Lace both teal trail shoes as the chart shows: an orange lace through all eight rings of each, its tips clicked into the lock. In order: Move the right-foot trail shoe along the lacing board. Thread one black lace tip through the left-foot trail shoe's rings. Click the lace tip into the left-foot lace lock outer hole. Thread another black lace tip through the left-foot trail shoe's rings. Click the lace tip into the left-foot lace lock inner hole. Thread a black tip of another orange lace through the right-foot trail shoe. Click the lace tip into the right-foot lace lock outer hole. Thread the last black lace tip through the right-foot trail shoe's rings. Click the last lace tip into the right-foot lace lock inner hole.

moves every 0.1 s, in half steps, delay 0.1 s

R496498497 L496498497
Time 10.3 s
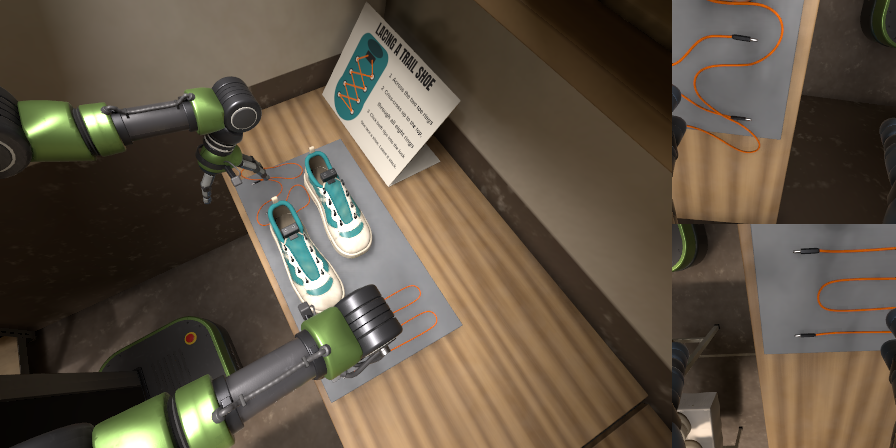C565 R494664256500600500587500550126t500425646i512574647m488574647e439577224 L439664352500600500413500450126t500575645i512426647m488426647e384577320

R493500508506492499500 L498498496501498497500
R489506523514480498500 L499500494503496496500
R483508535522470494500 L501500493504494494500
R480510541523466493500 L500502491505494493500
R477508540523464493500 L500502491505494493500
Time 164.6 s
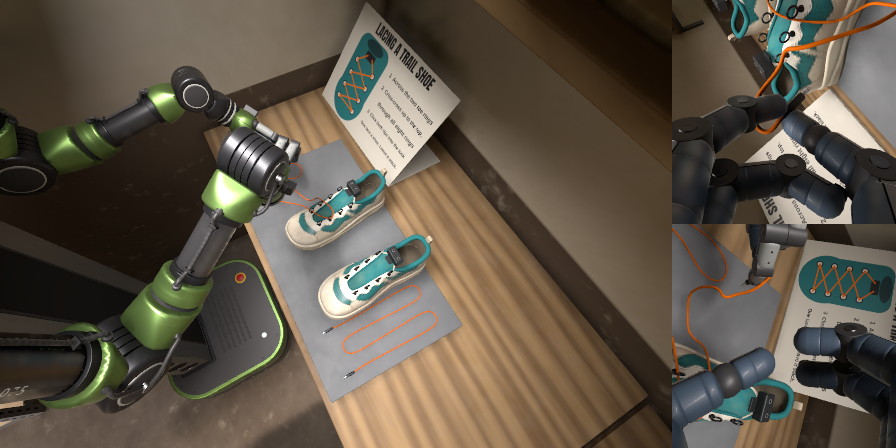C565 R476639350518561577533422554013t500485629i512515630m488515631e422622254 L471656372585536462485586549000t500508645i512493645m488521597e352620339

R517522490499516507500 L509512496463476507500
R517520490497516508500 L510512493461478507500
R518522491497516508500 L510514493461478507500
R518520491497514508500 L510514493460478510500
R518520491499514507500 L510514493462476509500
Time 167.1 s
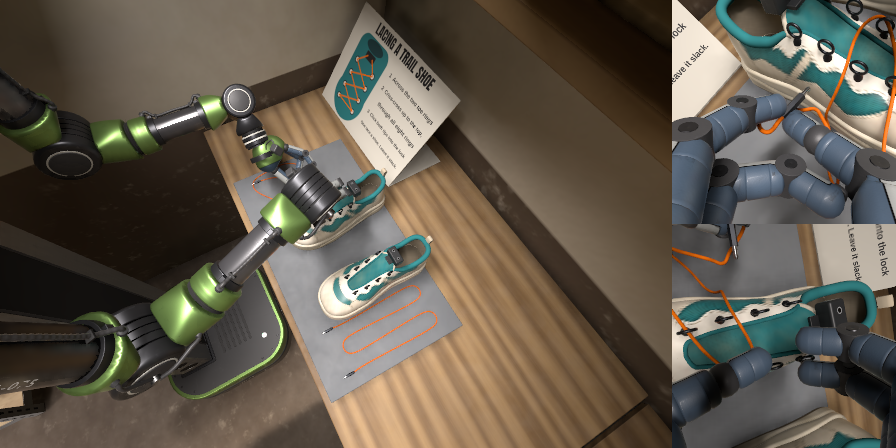C565 R497662342537574556577442526014t500484629i512515630m488515631e427622257 L484671364582553481458535416000t500508645i512493645m488521597e369622350

R512520497498514510500 L512506488467488529500
R512520497498514510500 L513506485467490529500
R508518498499512507500 L513506485468490531500
R503516501498510505500 L513502485468490531500
R498514505498506505500 L510502484469492533500
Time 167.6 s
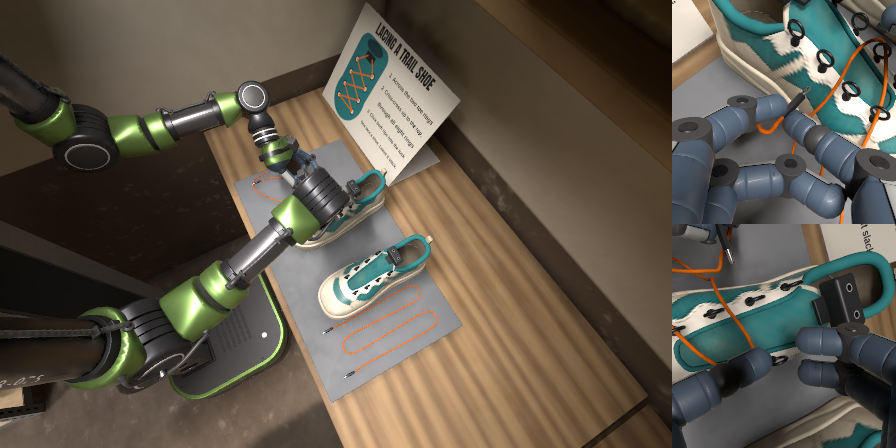C565 R500667341537578551583448518014t500484629i512515630m488515631e429622259 L487673361572564473462504408000t500508645i512493645m488521597e377622354

R495512507498506505500 L510500484469494533500
R493510508498504505500 L510500484470494534500
R491510509500504504500 L508500485472494534500
L506500488481496525500
L502498495
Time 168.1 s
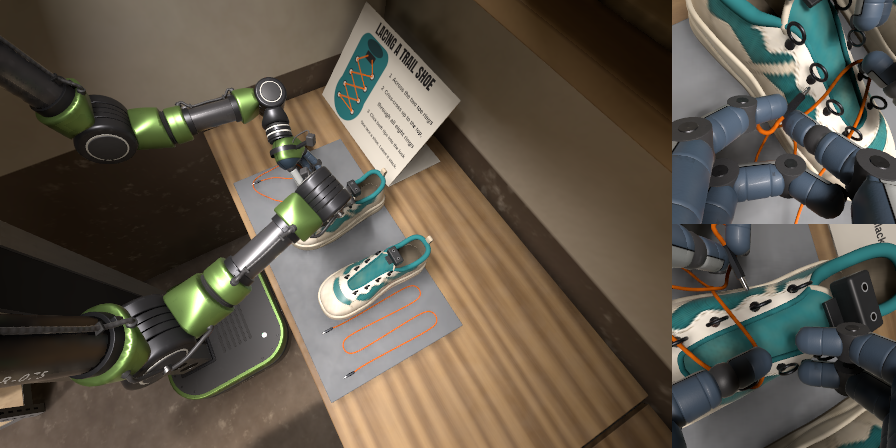C565 R499670343536580548586452515014t500484629i512515630m488515631e430622261 L489674357555573460471472409000t500508645i512493645m488521597e388620359

hold
hold
hold
L501500497492498493500
R500500500 L505502496485496487500
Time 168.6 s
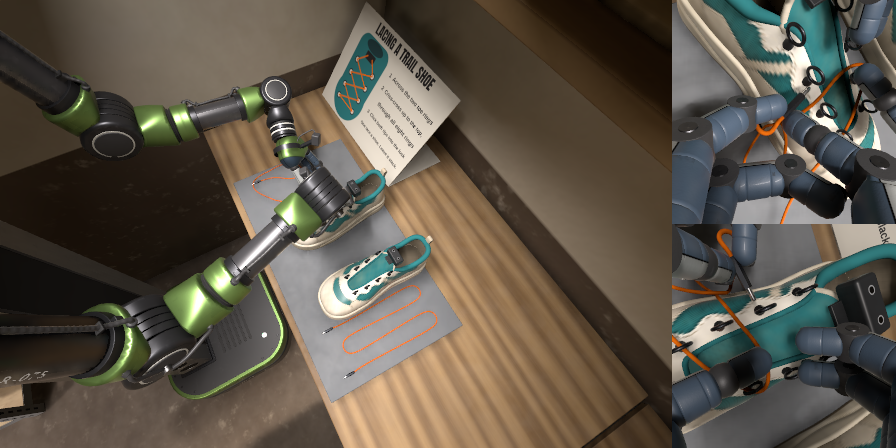C565 R499670343536580548586452515014t500484629i512515630m488515631e430622260 L489674357552574458472469409000t500508645i512493645m488521597e388620359

R500500500498502501500 L507502492485496487500
L510500489
R498498501501502502500 L508496485
L507496483
L507498483499498494500
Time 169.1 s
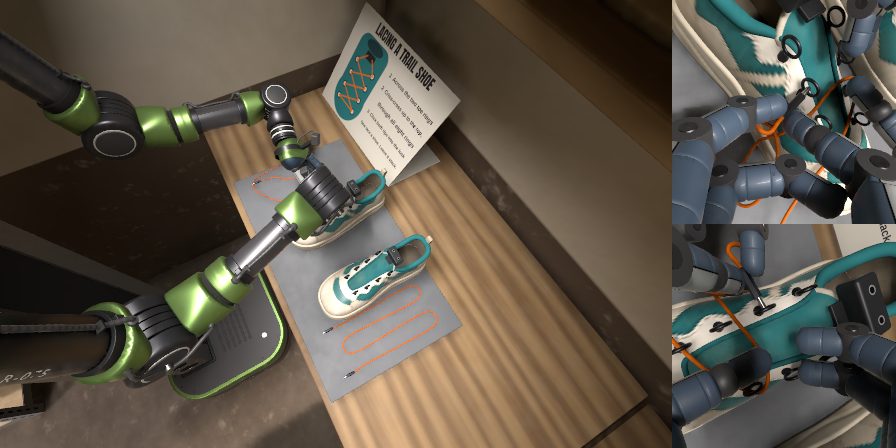C565 R499670343536580547587452514014t500484629i512515630m488515631e430622261 L491674355558568454471464411000t500508645i512493645m488521597e389620359

L508500485496496487500
L505502487494494478500
L504502489491494473500
L501500493494494478500
Lt500500501i500504499
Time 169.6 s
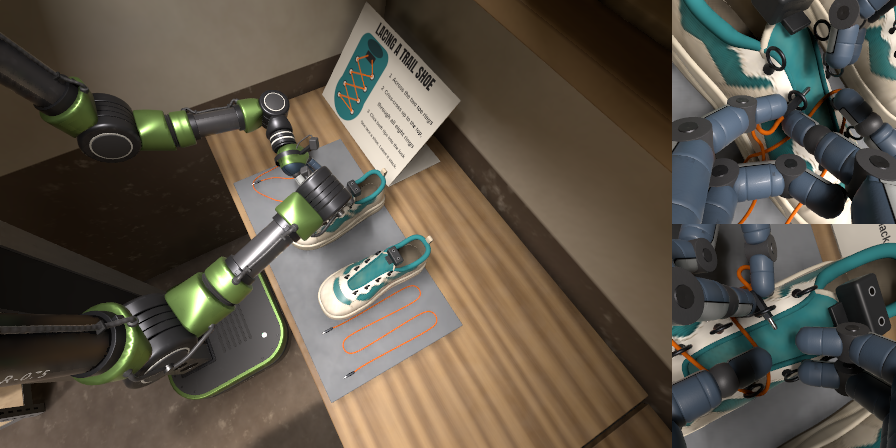C565 R499670343536580548587453514014t500484629i512515630m488515631e430622261 L493674352565560454470464411000t500507645i512493645m488521597e387621358

hold
hold
Li500505499
Lt500498498i500505498
L501500497501500493500i500506498
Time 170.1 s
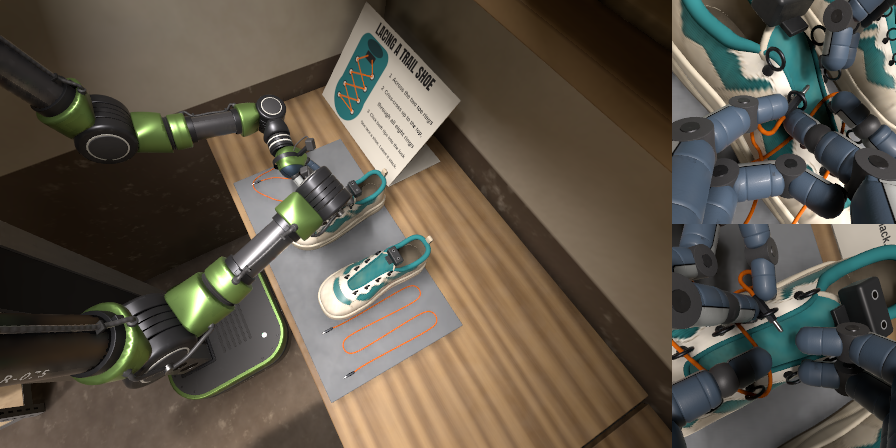C565 R499670343536580548587453514014t500484629i512515630m488515631e430622261 L493674352569556454470465411000t500509646i512494645m488521597e386621358

R500498500497500499500 L500502496503500483500
R499498498495500498500 L500504496505500473500
R501498497495500498500 L500504496508500470500
R501498497495500498500 L500504496508498474500
hold
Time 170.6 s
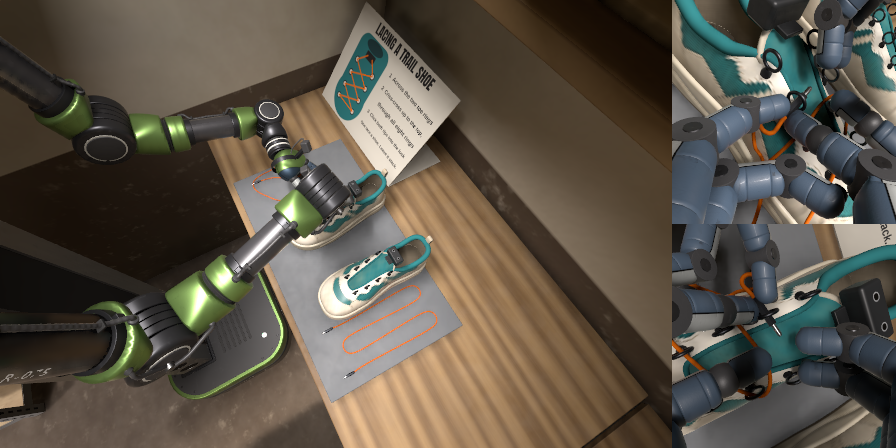C565 R499670343537581546587452515014t500484629i512515630m488515631e431622261 L493674352576548455466471411000t500509645i512495645m488521597e385621357

L501502497501500493500t500497500i500501499
hold
hold
Li500503498
Lt500497500i500505498
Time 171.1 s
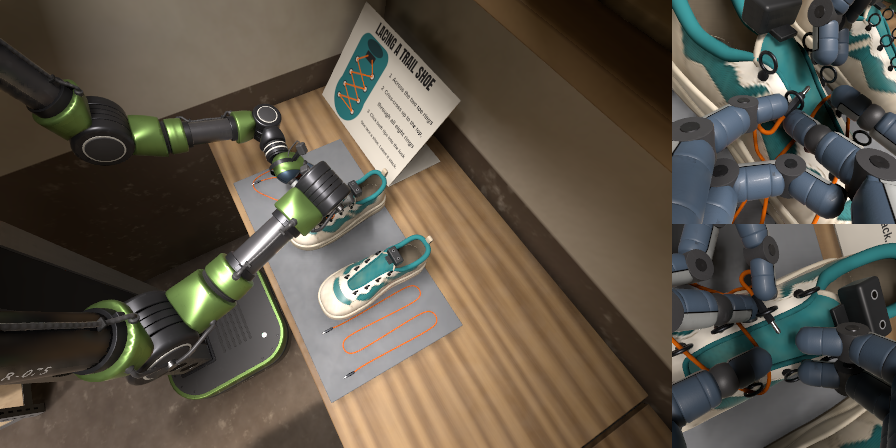C565 R500670343537581545586452516014t500484629i512515630m488515631e431621262 L493674352579543456464475410000t500508645i512493645m488521597e384621357

Li500506497
R496500502502502504500
R494504510504504509500
R494508516505506511500
R498510514504504509500
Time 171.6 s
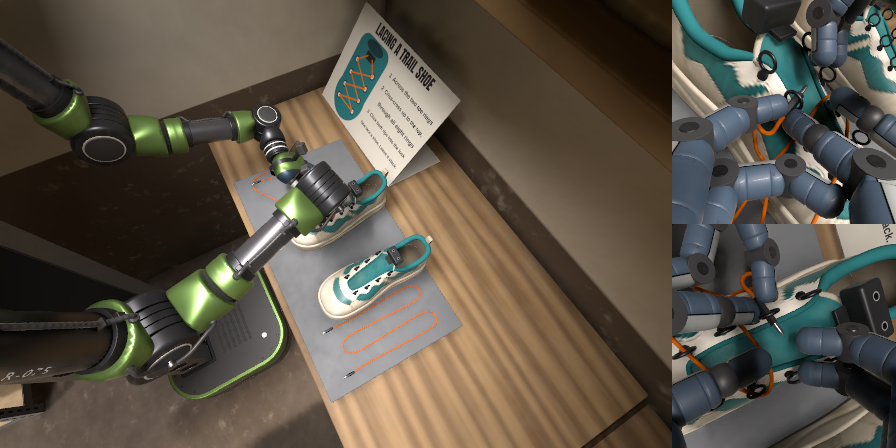C565 R499671344535582545588454514014t500484629i512515630m488515631e432621263 L493674352579543456464475410000t500508646i512494645m488521597e384621357

R499510512
R501510506
R500508504
R501504502
hold
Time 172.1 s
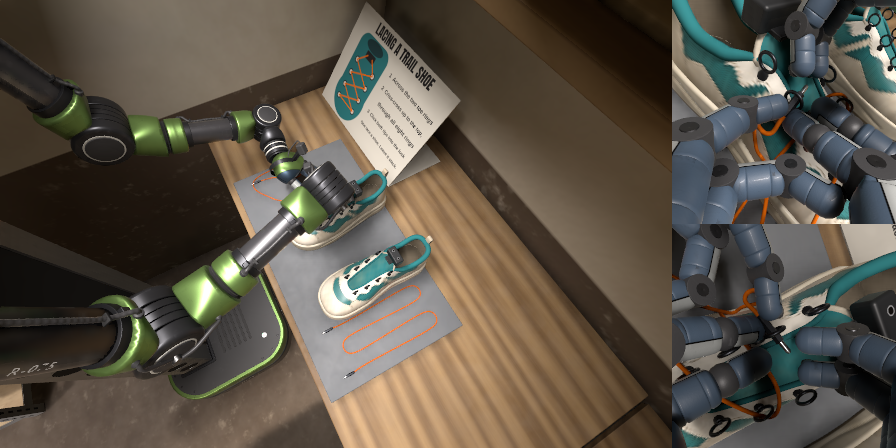C565 R499673346533582546589457512014t500484629i512515630m488515631e433621264 L493674352579543456464475410000t500508646i512494645m488521597e384621357

hold
hold
Rt500504500i500495500m500495500
hold
Rt500505500m500495500
Rt500505500i500495500m500495500
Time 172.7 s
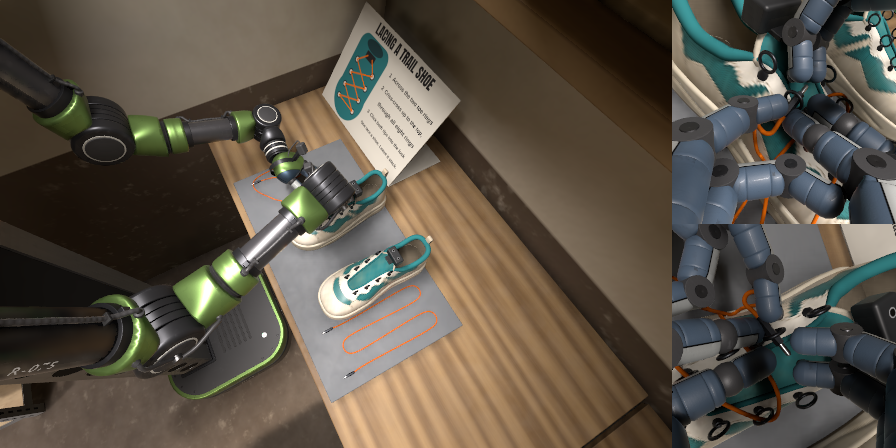C565 R499673346533582546589457512007t500487629i512512630m488511631e433621264 L493674352579543456464475410000t500508646i512494645m488521597e384621357

Rt500505500i500495500m500495500
Rt500505500i500495500m500495500
Rt500502500i500498500m500498500
Rt500502499i500499499m500498499
Rt500502498i500498498m500498498
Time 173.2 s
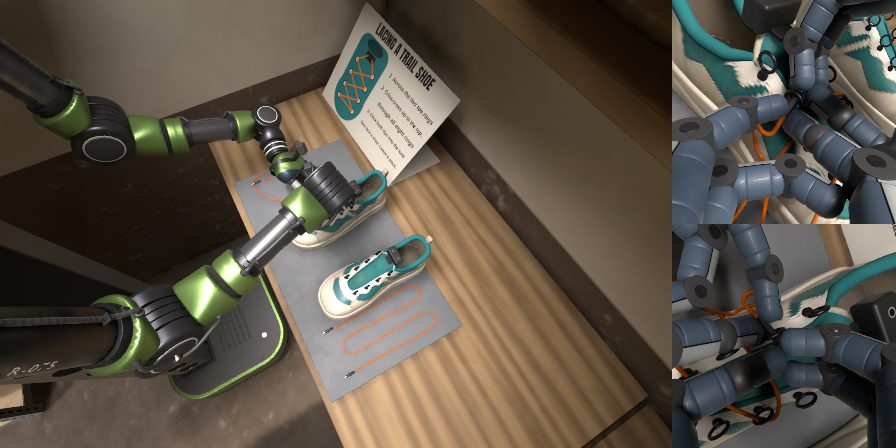C565 R499673346533582546589457512000t500493629i512507631m488506631e433621264 L493674352579543456464475410000t500508646i512494645m488521597e384621357

Rt500503498i500497498m500497498
hold
Rt500504498i500496499
Rm500498499 Lt500503499i500497500
Ri500495498
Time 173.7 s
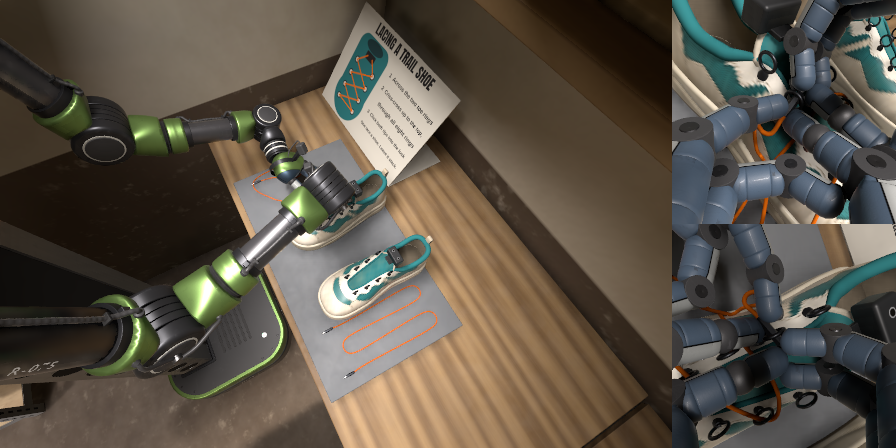C565 R499673346533582546589457512000t500494629i512507630m488504629e433621264 L493674352579543456464475410000t500508646i512494645m488521597e384621357

Rt500505497m500497499
Rt500505497i500494497 Lt500504500i500497500
Rt500505497 Lt500505501i500497500
Ri500494497m500497499 L498498496t500506502i500496500
Li500496501
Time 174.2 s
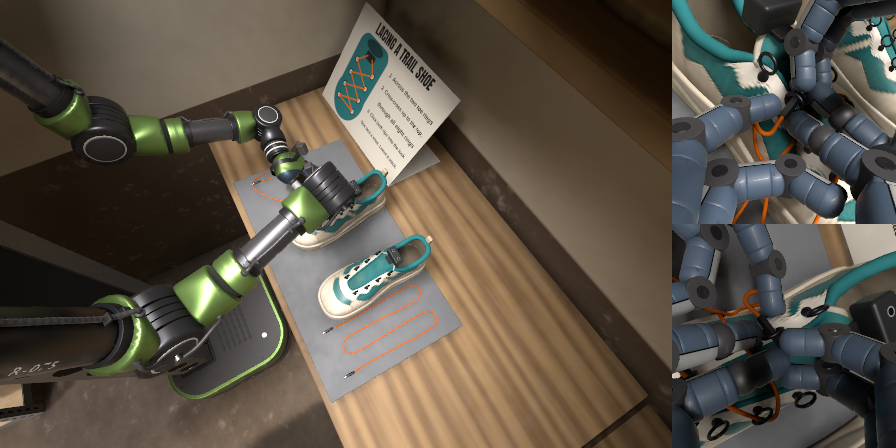C565 R499673346533582546589457512000t500495628i512506631m488503629e433621264 L494674352579543456464475410000t500511645i512489645m488521597e384621357

Lt500503502i500495501
Rt500503498i500496498m500499499 Lt500501502i500495501
Rt500502499i500497498 Lt500498501
Rm500499500 Lt500497501
Lt500497500
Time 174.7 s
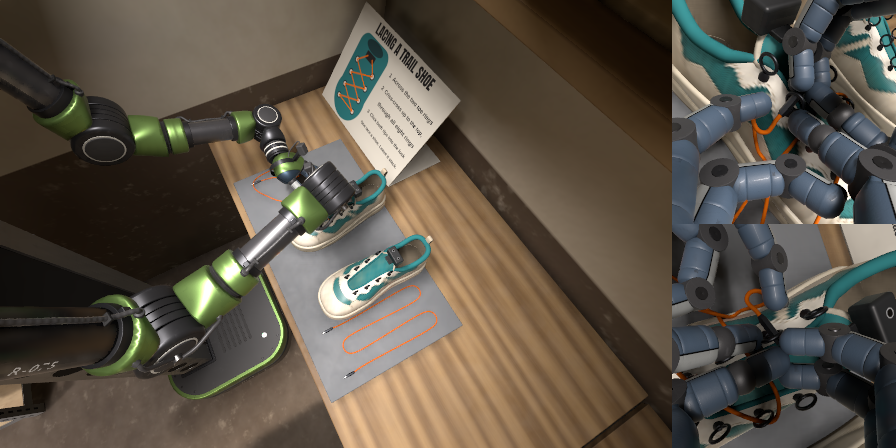C565 R499673346533582546589457512000t500494629i512506631m488503629e433621264 L493674351579543456464475410000t500510646i512483646m488521597e384621357

Lt500498499
Lt500500499
R501498497497500499500 Lt500502498
R503496492493500495500 Lt500504499
R506492488488500493500 Lt500504499
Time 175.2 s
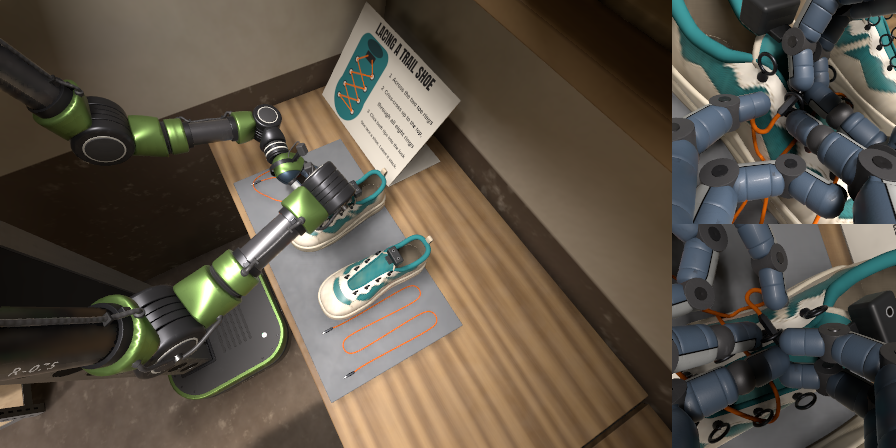C565 R499673346533583545589457512000t500494629i512506631m488503630e433621264 L494674351579543456464475410000t500510645i512483646m488521597e384621357

R506490486486500489500 Lt500503500
R506490486486500489500 Lt500502501
R506490486486500489500 Lt500499502
R506488486488500488500 Lt500496501
R507486488489500486500 Lt500496501
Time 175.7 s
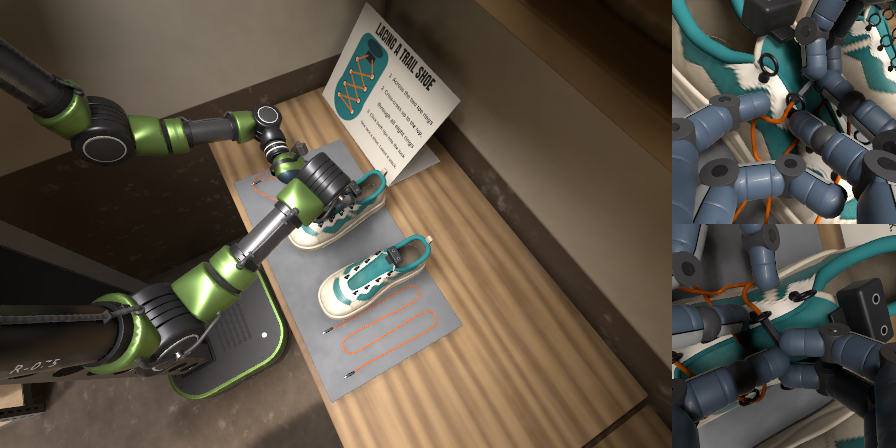C565 R501671343540584537586452517000t500494629i512506630m488503630e433621264 L494674351579543456464475410000t500512645i512483646m488521597e384621357

R506486488498502481500 Lt500496501
R504488489510502475500
R501488488523502469500 L498494501t500498500
R502486486527500465500 L493490503t500500499
R502484486528498462500t500504498i500497499 L487484504t500503499
